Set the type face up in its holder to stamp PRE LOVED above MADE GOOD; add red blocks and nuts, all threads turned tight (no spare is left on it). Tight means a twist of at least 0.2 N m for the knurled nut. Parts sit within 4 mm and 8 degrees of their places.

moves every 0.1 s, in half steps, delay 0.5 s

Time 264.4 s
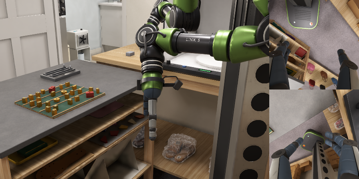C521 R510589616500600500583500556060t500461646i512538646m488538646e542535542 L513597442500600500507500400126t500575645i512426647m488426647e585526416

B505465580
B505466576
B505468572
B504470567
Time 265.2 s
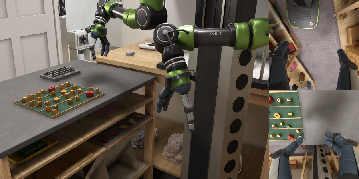C521 R445589604500600500546500589060t500461646i512538646m488538646e512535554 L532597453500600500554500416126t500575645i512426647m488426647e607526461

R502498498 B502483538
B501486531
B501490524
B500493516
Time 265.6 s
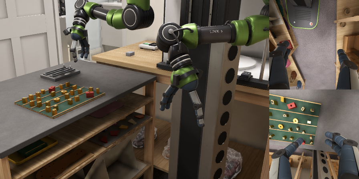C521 R429589595500600500532500595060t500461646i512538646m488538646e500535555 L536597458500600500566500424126t500575645i512426647m488426647e609526479

B501496508
hold
hold
hold
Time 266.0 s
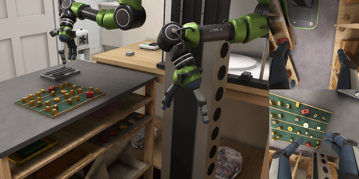C521 R418589587500600500522500597060t500461646i512538646m488538646e493535554 L539597461500600500573500431126t500575645i512426647m488426647e609526490

hold
hold
R496508496500496500500t500504500i500496500m500496500
R490518490500490500500t500512500i500488500m500488500
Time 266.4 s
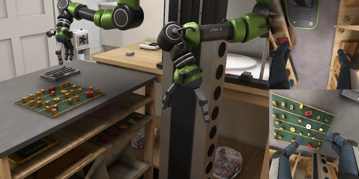C521 R417588586500600500522500598060t500461646i512538646m488538646e492535554 L539597461500600500573500432126t500575645i512426647m488426647e609526491

R473530477502478500500t500512500i500488500m500488500
R457540463502462500500t500512500i500488500m500488500
R432546444504444500500t500503500i500498500m500498500
R414550426504428500500t500512496i500491498m500491498
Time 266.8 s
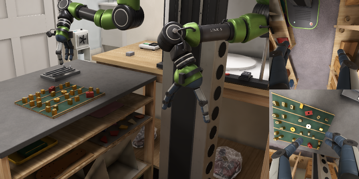C521 R417589586500600500521500598059t500462646i512537646m488537646e492535554 L539597461500600500573500432126t500575645i512426647m488426647e609526491

R398550413504414502500t500505500i500495500m500495500
R391548407504408502500
R391546405504408502500t500503500i500497500m500497500
R399544409502412502500t500514495i500489497m500489497
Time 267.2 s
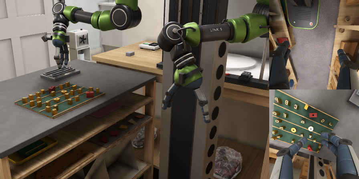C521 R411595580500600501503499600033t500475646i512525647m488525647e487536557 L539597461500600500573500432126t500575645i512426647m488426647e609526491

R414548422502424504500t500499500i500499500m500499500
R432554440500440504500i500502501m500502501
R455556459500460504500t500492503
R475550477500476502500
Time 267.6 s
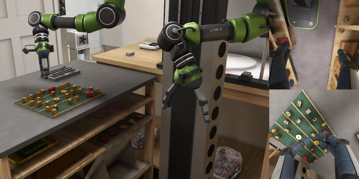C521 R393604565499600504453496588022t500481645i512520646m488520646e469534561 L539597461500600500573500432126t500575645i512426647m488426647e609526491

R492536490500488502500
R498522496
R502510500500498500500
hold
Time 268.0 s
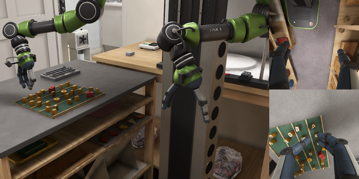C521 R380613554496600504423494564020t500481645i512518646m488518646e450528559 L539597461500600500573500432126t500575645i512426647m488426647e609526491

hold
hold
hold
hold
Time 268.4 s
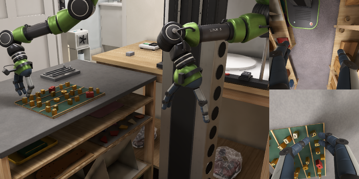C521 R378618552495600504420494560022t500480646i512519646m488519646e446526558 L539597461500600500573500432126t500575645i512426647m488426647e609526491

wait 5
R504496500
hold
hold
hold
R502502500
R500508500
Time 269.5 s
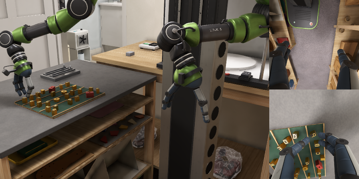C521 R378618552495600504420494560022t500480646i512519646m488519646e445525558 L539597461500600500573500432126t500575645i512426647m488426647e609526491

R500516500
R502520500t500504500i500496500m500496500
R504520500t500505500i500495500m500495500
R502516500t500505500
Rt500501500i500499500m500499500
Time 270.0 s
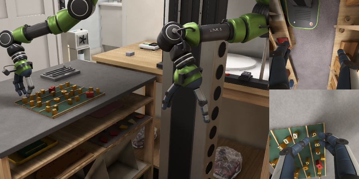C521 R378618552495600504420494560022t500480646i512519646m488519646e445525558 L539597461500600500573500432126t500575645i512426647m488426647e609526491

R502504502t500504498i500497499m500498499
hold
Rt500504498i500496498m500497499
Ri500496499
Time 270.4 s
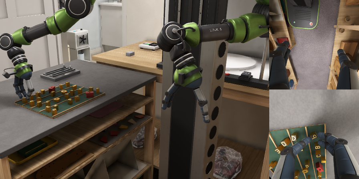C521 R378622552496600504420494560015t500483646i512515647m488515647e443524558 L539597461500600500573500432126t500575645i512426647m488426647e609526491

Rt500503500
R502498500
hold
R502494500500500502500
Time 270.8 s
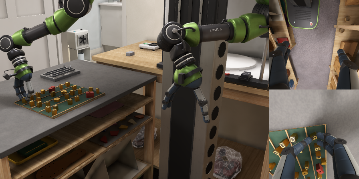C521 R378623552495600504420494560012t500485645i512515647m488513646e442524559 L539597461500600500573500432126t500575645i512426647m488426647e609526491

R502484500502500504500
R502468500504500506500i500495498
R502450502504498508500
R504440508504492508500
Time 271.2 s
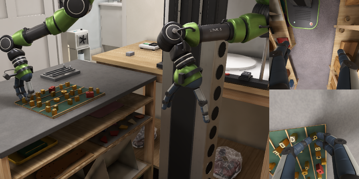C521 R378623552495600504420494560011t500486645i512515647m488511645e442524559 L539597461500600500573500432126t500575645i512426647m488426647e609526491

R503436520504480506500
R503444540504460504500
R502462564504438500500
R502480588504416496500
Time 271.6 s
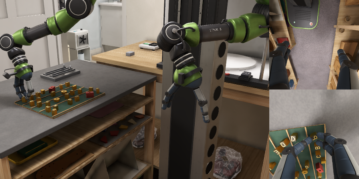C521 R378620552493600505420492559011t500486645i512515647m488511645e447526558 L539597461500600500573500432126t500575645i512426647m488426647e609526491

R505492608506398494500
R507496620506386490500
R512498628508380488500
R516498630512376488500
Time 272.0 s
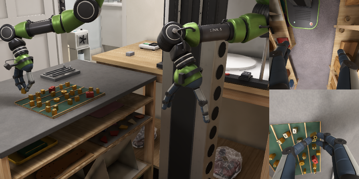C521 R378610556489599506413487547011t500486645i512515646m488511645e452528559 L539597461500600500573500432126t500575645i512426647m488426647e609526491

R518498630514374488500
R520498630516372490500
R520498630518372492500
R522498627520370495500
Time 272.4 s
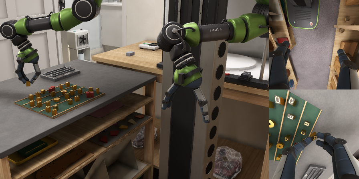C521 R378609574490599502401490490011t500486645i512515646m488511645e449527562 L539597461500600500573500432126t500575645i512426647m488426647e609526491

R522498627520370497500
R523498625520372501500
R521498621518376506500
R521498607516388508500
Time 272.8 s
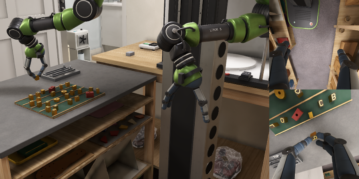C521 R381609596495600502432498426011t500486645i512515646m488511645e454529565 L539597461500600500573500432126t500575645i512426647m488426647e609526491

R516498590514406510500
R512500568510432508500
R507502546508456508500
R507504526506476504500
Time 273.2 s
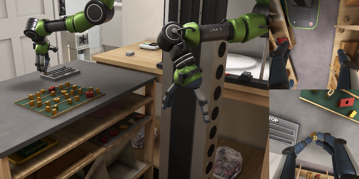C521 R384609617493600507500507400011t500486645i512515646m488511645e467533566 L539597461500600500573500432126t500575645i512426647m488426647e609526491

R504506510
R502504502502496502500
hold
hold
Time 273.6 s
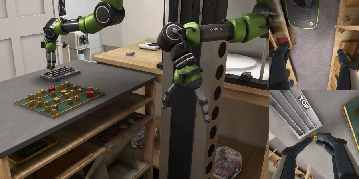C521 R386609632486599508549514414011t500486645i512515646m488511645e473534567 L539597461500600500573500432126t500575645i512426647m488426647e609526491

R502498500
hold
hold
hold
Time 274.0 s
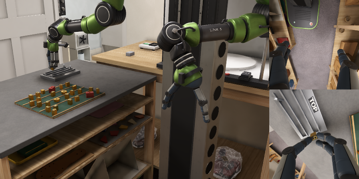C521 R387610634484598509556517419011t500486645i512515646m488511645e474534567 L539597461500600500573500432126t500575645i512426647m488426647e609526491

hold
R504510502500504504500
R506520504500506506500
R506528504500506506500
R504528502
R502522500
R502518498
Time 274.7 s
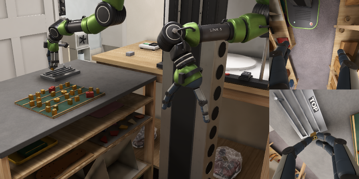C521 R387611634482598509554517418011t500486645i512515646m488511645e474534567 L539597461500600500573500432126t500575645i512426647m488426647e609526491

R502512498
R504508496
R506506496498500498500
R504506498496500494500
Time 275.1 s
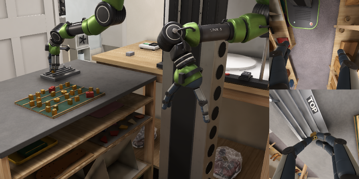C521 R387615635481598509552518417011t500486645i512515646m488511645e473534568 L539597461500600500573500432126t500575645i512426647m488426647e609526491

R500506500490500486500
R494506504485500478500
R490506504481500475500
R488506502481500475500
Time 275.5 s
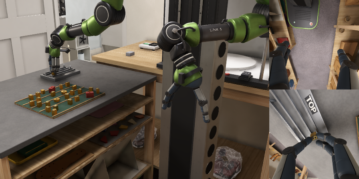C521 R387617634481598509553518417011t500486645i512515646m488511645e473534568 L539597461500600500573500432126t500575645i512426647m488426647e609526491

R492506500485500480500
R494502498492500486500
R498500498
hold
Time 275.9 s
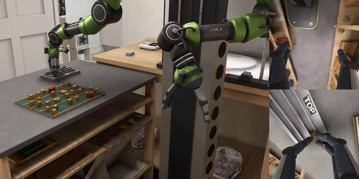C521 R387619635493600501554505416011t500486645i512515646m488511645e467532572 L539597461500600500573500432126t500575645i512426647m488426647e609526491

hold
hold
hold
Rt500502499i500497499
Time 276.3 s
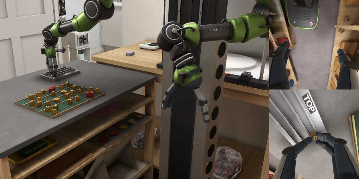C521 R386619634501600496554496416011t500486645i512515646m488511645e460529576 L539597462500600500573500432126t500575645i512426647m488426647e609526491

Rt500499500i500499500
Rt500498500i500502500m500502500
Rt500497500i500503500m500503500
Rt500496500i500504500m500505500
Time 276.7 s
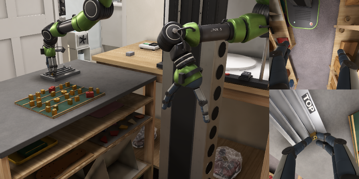C521 R386619634501600496554496416011t500486645i512515646m488511645e460529576 L539597461500600500573500432126t500575645i512426647m488426647e609526491

Rt500496500
Ri500501500m500504501
Rm500503501
hold
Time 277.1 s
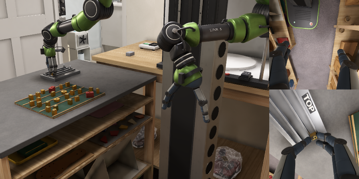C521 R386619634501600496554496416014t500483646i512517646m488513645e460529576 L539597461500600500573500432126t500575645i512426647m488426647e609526491

hold
R502488500m500501500
R502476500498500500500
R502460498
R506454494498504500500
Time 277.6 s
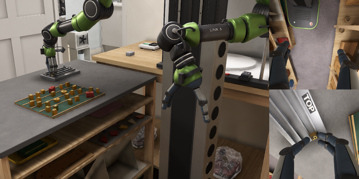C521 R386619634501600496554496416022t500480646i512519647m488518646e460529576 L539597461500600500573500432126t500575645i512426647m488426647e609526491

R512462482500512498500
R519476465498526496500
R530490435498546492500
R545496407496566488500
R559498380496588484500
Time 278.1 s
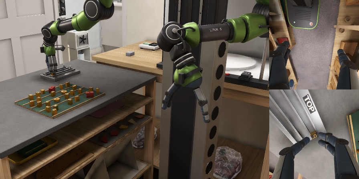C521 R385615634501600495554495416022t500480646i512519647m488519646e462530575 L539597461500600500573500432126t500575645i512426647m488426647e609526491

R568498362494602484500
R576498350490612484500
R578500344486618484500
R580500342482620486500
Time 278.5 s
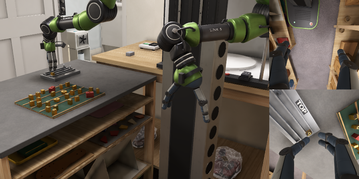C521 R389612627502600493538493408022t500479646i512519647m488519646e466532570 L539597462500600500573500432126t500575645i512426647m488426647e609526491

R582500342480620489500
R584500342478620491500
R584498342478620495500
R580498346478616497500
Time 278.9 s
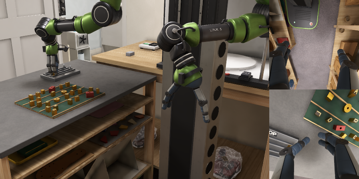C521 R400611604505599487480488403022t500479646i512519647m488519646e473534563 L539597461500600500573500432126t500575645i512426647m488426647e609526491

R576500354478610499500
R567502374478594499500
R553506399482576498500
R536518429486552498500
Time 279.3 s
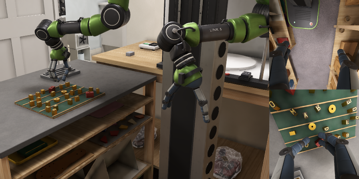C521 R413612577496597476422482440022t500479646i512519647m488519646e485536558 L539597461500600500573500432126t500575645i512426647m488426647e609526491

R521530455488534498500
R507532478490518496500
R502524492
R498514498
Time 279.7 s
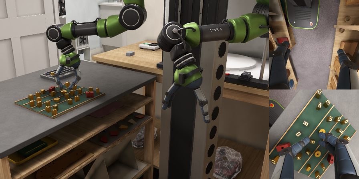C521 R426612552479594473402479503022t500479646i512519647m488519646e503534555 L539597461500600500573500432126t500575645i512426647m488426647e609526491

R500506500
hold
hold
hold
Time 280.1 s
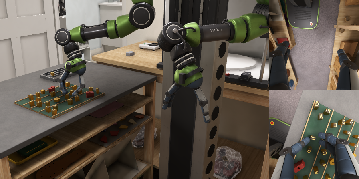C521 R429616546477593472404482519022t500479646i512519647m488519646e506534555 L539597461500600500573500432126t500575645i512426647m488426647e609526491

hold
hold
hold
hold
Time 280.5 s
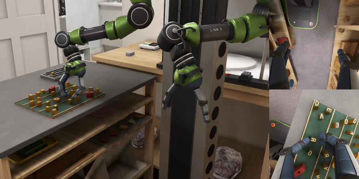C521 R429617546477593472404482519022t500479646i512519647m488519646e505534555 L539597461500600500573500432126t500575645i512426647m488426647e609526491

R500500500
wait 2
R498504500
R496510498
R496518498
R498524500t500505500i500496500m500497500
R500524500i500495500m500496500
R500520502t500505500i500495500
Rt500504500i500496500m500496500
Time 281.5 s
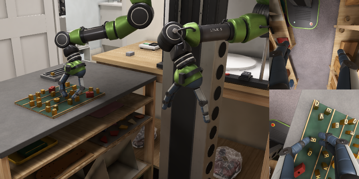C521 R428618546477593472404482519022t500479646i512519647m488519646e505534555 L539597461500600500573500432126t500575645i512426647m488426647e609526491

Rt500502499i500499500m500499500
Rt500504498i500498499m500498499
hold
R500500500t500504499i500497499m500496499
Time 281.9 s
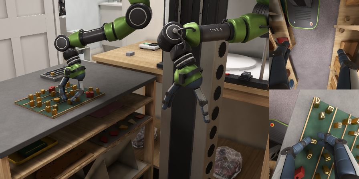C521 R428622546477593472404482519015t500484646i512515647m488516646e503534555 L539597461500600500573500432126t500575645i512426647m488426647e609526491

Rm500495499
hold
hold
R500490500
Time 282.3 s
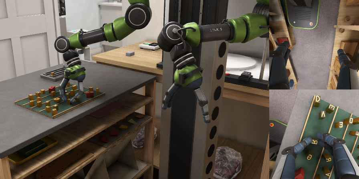C521 R428622546477593472404482519011t500486645i512512646m488516646e503534555 L539597461500600500573500432126t500575645i512426647m488426647e609526491

R500478500
R500460500
R500446504500504500500
R496438514500514500500
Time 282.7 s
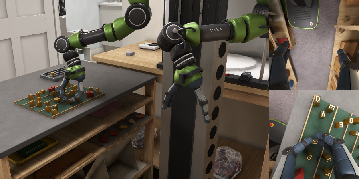C521 R428622546477593472404482519010t500486645i512510645m488516647e503534555 L539597461500600500573500432126t500575645i512426647m488426647e609526491

R491442528500528500500
R481456551502552502500
R472474573504574504500
R463490595506596506500
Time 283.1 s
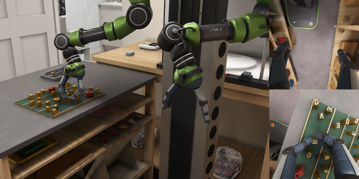C521 R428617546477593472404482519010t500486645i512510645m488516647e504534555 L539597461500600500573500432126t500575645i512426647m488426647e609526491

R457496609508612504500
R451498619510624504500m500494498
R449498623510628502500
R447500625510630502500
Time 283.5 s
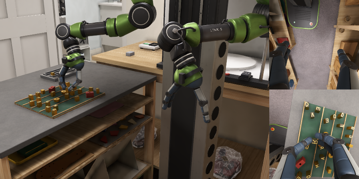C521 R425609553470593479412481543010t500486645i512510645m488516647e507533552 L539597461500600500573500432126t500575645i512426647m488426647e609526491

R445500626510630500500
R443500628510630498500
R443500628510630496500
R441498628510630494500
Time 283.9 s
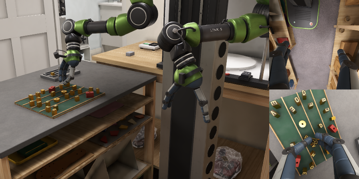C521 R417609573464593508459476588010t500486645i512510645m488516647e506533549 L539597461500600500573500432126t500575645i512426647m488426647e609526491

R439498628508630492500
R438498630506628492500
R438498632504628492500
R441496628504624492500
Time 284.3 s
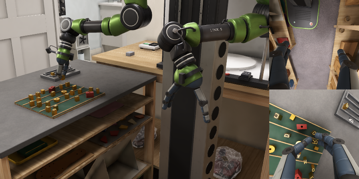C521 R408609595483592535529471591010t500486645i512510645m488516647e497535552 L539597461500600500573500432126t500575645i512426647m488426647e609526491

R445496622502618492500
R453496603502600492500
R464500583500580494500
R477510555500554496500
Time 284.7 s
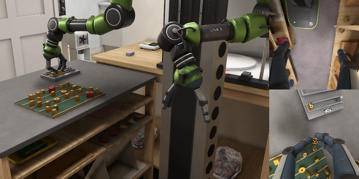C521 R399609617517591538582465546010t500486645i512510645m488516647e477535563 L539597461500600500573500432126t500575645i512426647m488426647e609526491

R489520532500532498500
R496522514
R500518506
R500510500
